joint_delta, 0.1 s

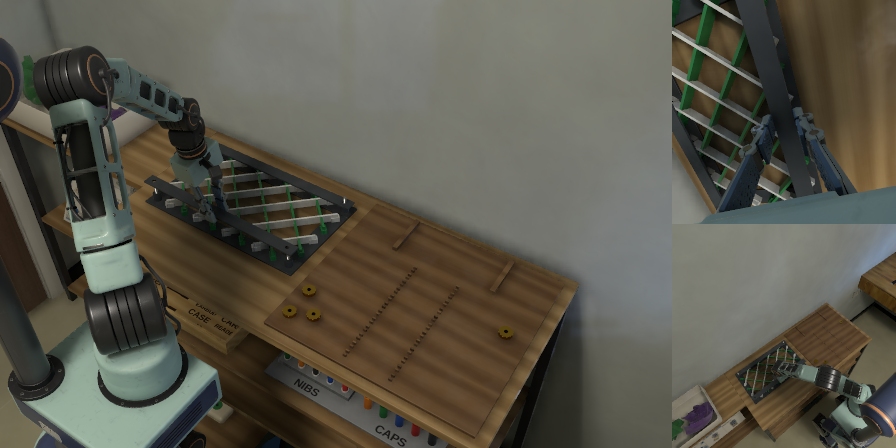R joints -55 36 -30 106 16 37 -70, 479 243 77, 16 -5 -99, -99 1 -16, 29. Torso joints 332. Base. Camera -387 -668 1147, 61 41 -67, 55 -83 0

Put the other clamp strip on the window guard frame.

R502505503500501495500471 B500500500
